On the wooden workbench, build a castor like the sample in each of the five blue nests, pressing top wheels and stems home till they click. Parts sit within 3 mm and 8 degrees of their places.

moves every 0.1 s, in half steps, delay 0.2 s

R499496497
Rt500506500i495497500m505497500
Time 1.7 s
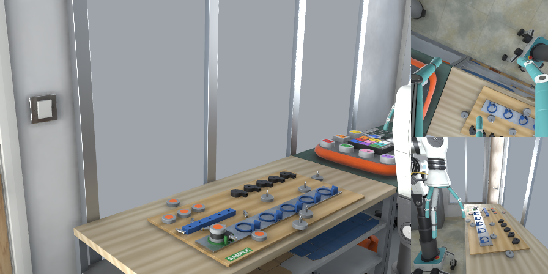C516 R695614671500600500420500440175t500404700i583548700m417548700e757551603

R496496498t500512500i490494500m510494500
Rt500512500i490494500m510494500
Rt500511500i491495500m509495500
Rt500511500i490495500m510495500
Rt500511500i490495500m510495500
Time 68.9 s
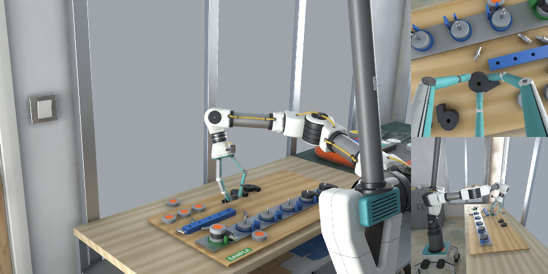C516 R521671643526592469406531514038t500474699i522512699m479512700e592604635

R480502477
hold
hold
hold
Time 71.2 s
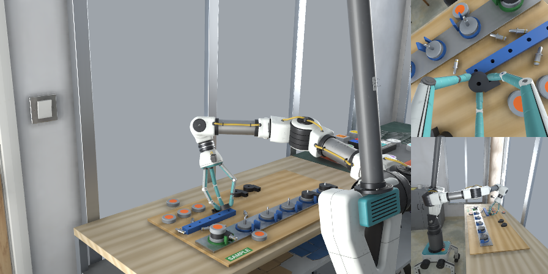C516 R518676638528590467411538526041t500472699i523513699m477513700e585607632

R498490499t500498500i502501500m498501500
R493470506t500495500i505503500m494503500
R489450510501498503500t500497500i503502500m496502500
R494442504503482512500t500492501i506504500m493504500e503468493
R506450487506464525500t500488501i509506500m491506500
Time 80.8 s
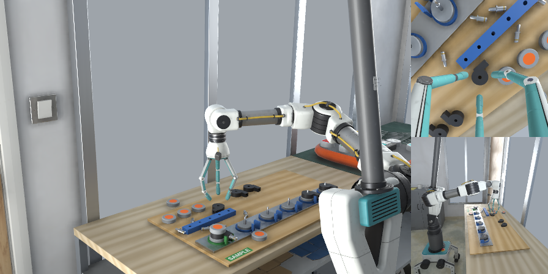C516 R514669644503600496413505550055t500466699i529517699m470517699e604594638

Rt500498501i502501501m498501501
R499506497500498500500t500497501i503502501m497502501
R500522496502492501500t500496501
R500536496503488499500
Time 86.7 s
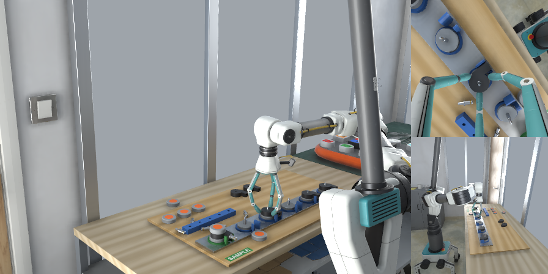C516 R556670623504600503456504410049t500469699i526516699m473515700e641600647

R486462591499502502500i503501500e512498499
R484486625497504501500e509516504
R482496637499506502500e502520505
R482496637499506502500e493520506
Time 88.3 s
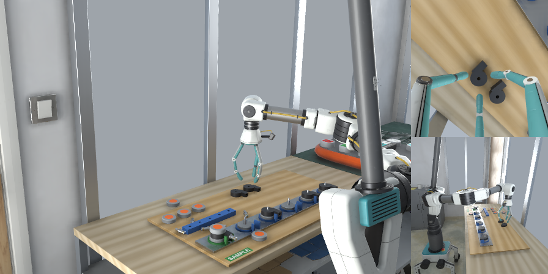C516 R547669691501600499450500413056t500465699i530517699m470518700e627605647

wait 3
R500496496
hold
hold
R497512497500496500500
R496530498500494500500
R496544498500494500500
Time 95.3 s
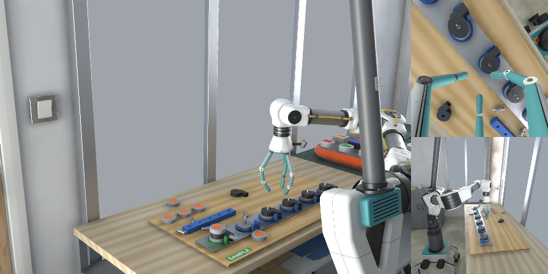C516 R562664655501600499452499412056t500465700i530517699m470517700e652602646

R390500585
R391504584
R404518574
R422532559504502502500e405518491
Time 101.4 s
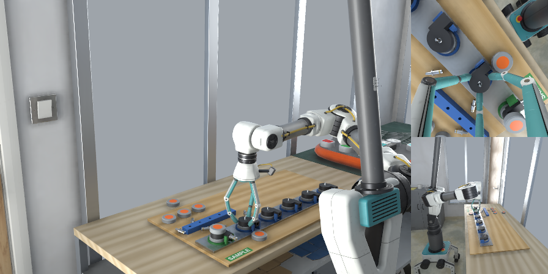C516 R535673604500600499453499412044t500473699i524515699m475515699e618598644

R452442509501494503500t500492500i506503500m494503500e472474485
R412462519501492503500i505503500e437490479
R382486527501490503500e411504474
R368496532501488503500t500498500m498501500
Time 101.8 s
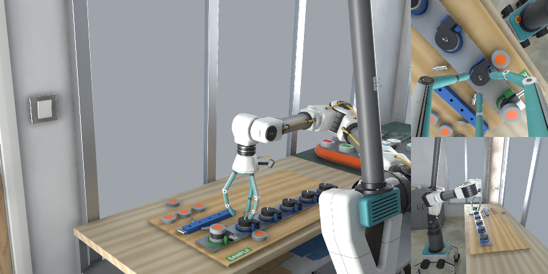C516 R531665605499600499454499411055t500466699i529517699m471517700e613594641

R368496532503488503500
R369496530503488503500
R369498530502488505500
R369500530502488505500e398520444
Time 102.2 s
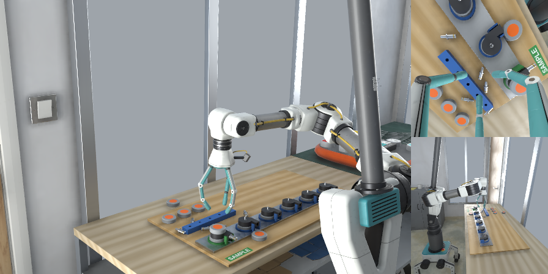C516 R506664611498600499461498408061t500463699i532519699m468518699e596596635

R368502532504488506500e394520433
R371506531505488504500e394520420
R386522527
R408534521503496503500
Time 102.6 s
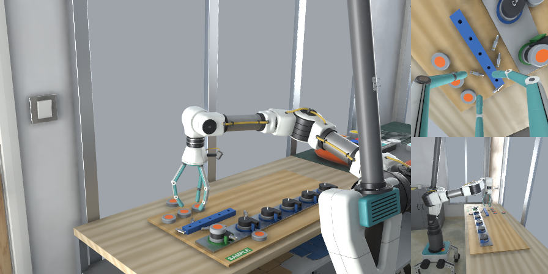C516 R486664616496600499467498406061t500463699i532519699m468518699e578600624

R444530511
hold
R495502502
hold
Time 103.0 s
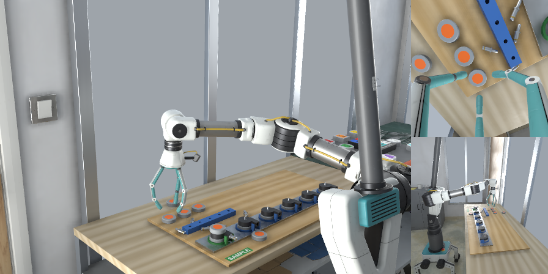C516 R471669620496600500470498405061t500463699i532519699m468518699e567604615

hold
hold
R500514496504500500500
R498532495507500499500
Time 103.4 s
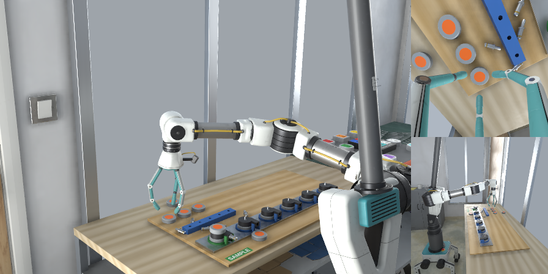C516 R471669620495600500470499405061t500463699i532519699m468518699e567604615

R498546495508500497500
R497546497t500502500i498499500m502499500
R499536497t500504500i496498500m504498500
R501526498t500504500
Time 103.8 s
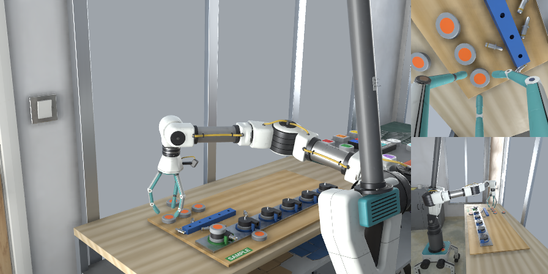C516 R471676620496600504470502405061t500463699i532518699m468518699e566607615

Rt500504500i496498500m504498500
R502506496t500504500i496498500m504497500
Rt500504500i496498500m504497500
Rt500504500i496498500m504497500
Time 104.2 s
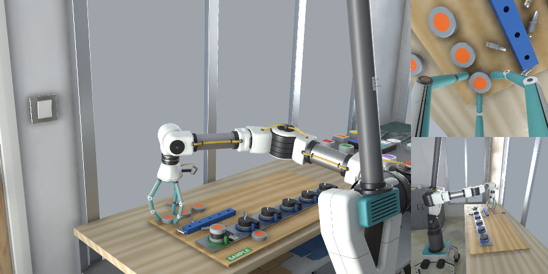C516 R471680620496600504470503405050t500468699i527516699m473516700e566609615

Rt500499500i501500500m501500500
R501492498t500517496i479488494m522488493
R501468498t500535488i457475481m544475480
R503438497t500548479i442467467m558467466e494470489
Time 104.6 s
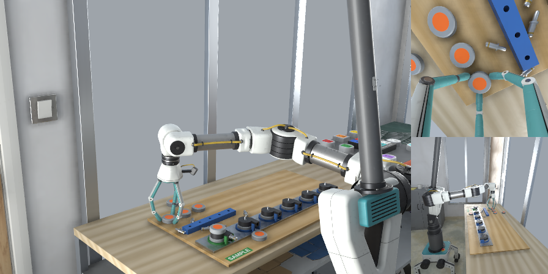C516 R471680620496600504470503405047t500470699i526515699m474514700e566609615

R517412492i442467466e510452498
R539406487500502500500t500544481i442465466e530444516
R571428480500504500500t500542483m557467466
R600460474500506500500
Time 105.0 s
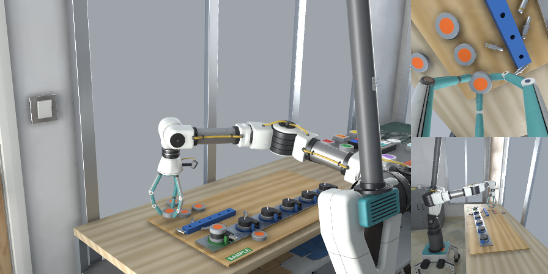C516 R472670620496600504470503405041t500475697i524517699m476514699e569602616

R618486469500508500500
R625496468498508499500e603482572
R625496468498508499500m558468466
R626496466499508497500
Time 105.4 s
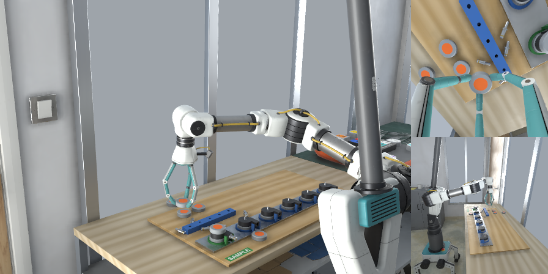C516 R491663615495600505466503406041t500475697i524516699m476514699e585597629

R624498465499508497500i443463465
R623500467499508497500
R623498467498508499500i443464466m558468466e598492537
R622500466498508499500e595488529
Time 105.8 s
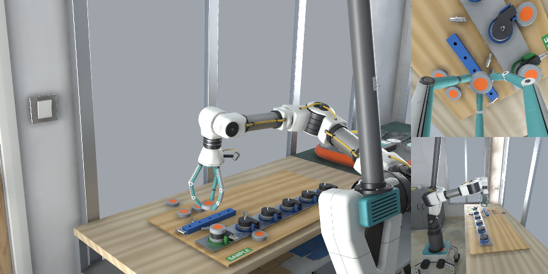C516 R512663610496600505461503408041t500475697i525516699m477514699e602594637

R609508469498508499500
R591516476
R556516484
R527508490
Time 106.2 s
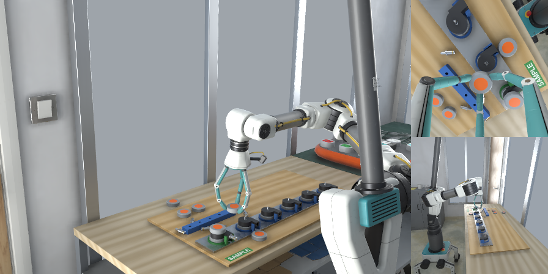C516 R530664606495600505457502410041t500475697i525516699m477514699e617593642

hold
hold
R499498497501500498500
R499498497
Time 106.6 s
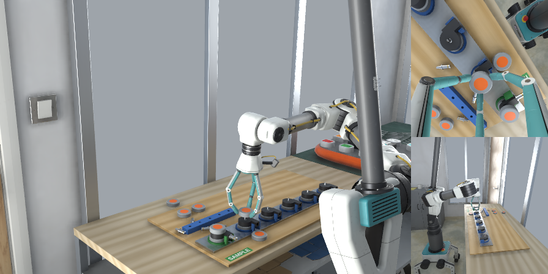C516 R535665604496600504457502410041t500475697i525516699m477514699e620593643

R498500499498500499500
R496504500491500500500t500541483i443465466m558469465
R496510500488500501500
R497516501
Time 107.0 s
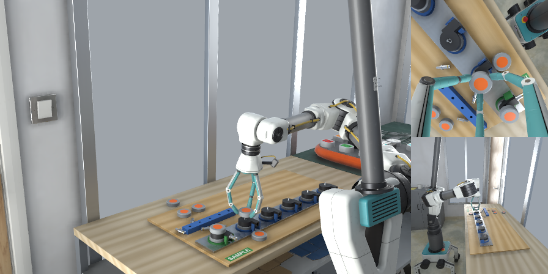C516 R535666604497600503457501410041t500475697i525516699m477515699e620594643

R498520499
R499524497
R499526497
R500528496
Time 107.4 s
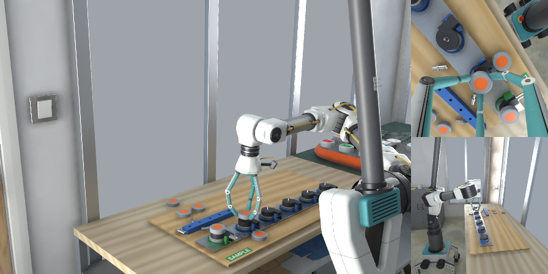C516 R535669605496600499457497410042t500475697i526515699m478515699e620597644

R502526496
R501526498t500541484i441467466m556468467
Rt500543482i442467468m554466468
hold
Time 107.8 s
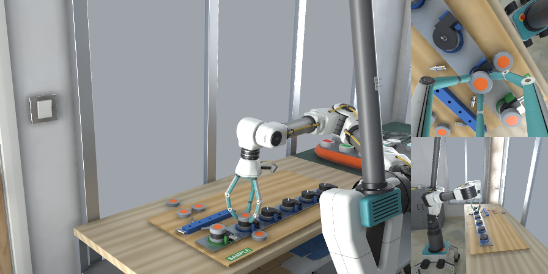C516 R534671605495600499457497410041t500475697i526515699m478515698e620598644

hold
R501510498t500522493i468481488m530482488
R501500498t500499500i500500501m500500501
R501498498i501500500
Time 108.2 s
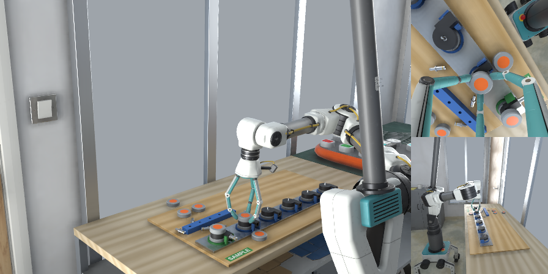C516 R534671605496600499457497410042t500475697i526515699m478515698e620599644

R502498496t500499500i501500500m499500500
R500496496t500499500i501500500m499500499
R500490496t500498500i501501500m499501499
R503464493500498500500t500492501i505502500m493503500e511478496
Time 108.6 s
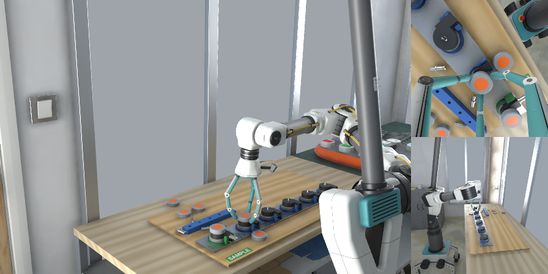C516 R535670605496600499457497410048t500472697i529517699m475517699e620598644

R509442485499496502500t500491502
R532448460496486505500t500493502i503501500
R555480435492476507500t500500502i497499501m500498501
R561520427493476506500t500510499i487493498m512491498
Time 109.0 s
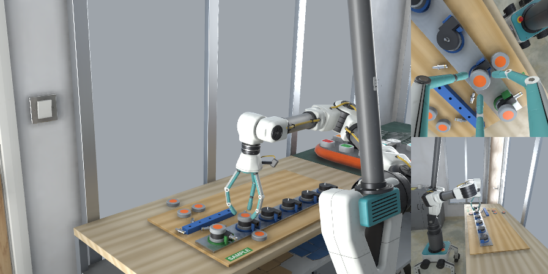C516 R536663602495600498459496409061t500464699i533519699m469519699e622594643

R552544436494484504500t500501500i499499500m501499500
R531540457t500499500i501500500m499501500
hold
Rm498501501
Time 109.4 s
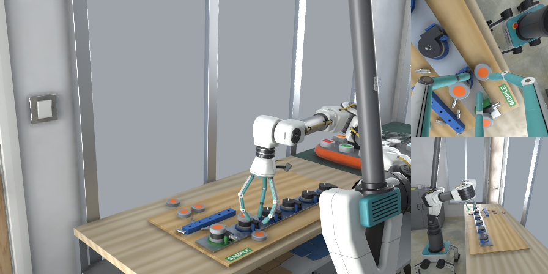C516 R545668592492600494470492405053t500467699i528516699m472516699e627598645

hold
hold
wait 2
R499522497504500495500t500499500i501501500m499500500e491504500
R497546497508500493500e478510501
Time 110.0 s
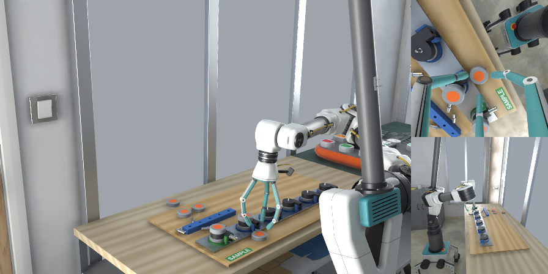C516 R546669591493600493470491405055t500466699i529517699m470517700e627598645

R497558497
R497550497t500502500i498499500m503499500
R499532497t500504500i496498500m505498500
Rt500504500
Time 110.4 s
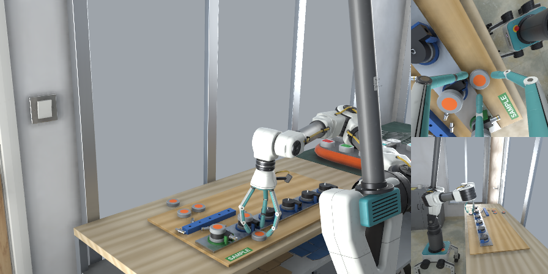C516 R545677591496600496470495405056t500465699i530517699m470517700e623601645

R499506497t500504500i496498500m505497500
Rt500504500i496498500m504497500
Rt500504500i500499500m500499500
Rt500503499i495497498m506497498
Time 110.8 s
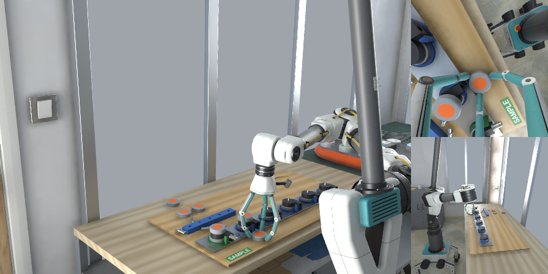C516 R545680591496600497470495405047t500470699i526515700m475515700e623602646

Rt500509497i487492496m514492495
Rt500515496i479487494m522487493
Rt500516496i478488494
hold
Rm521489493
